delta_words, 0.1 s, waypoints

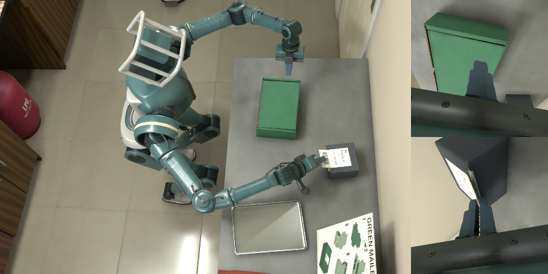R 245 1682 707, 74 49 47, -53 85 -4, 4. L 147 1618 1078, -4 97 -25, 98 -1 -19, 0. Base. Camera 2591, -11 89 44, 99 12 0

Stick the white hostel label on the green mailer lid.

R left 1 down 2 tipaway 0 close 4 L right 0 B500500500
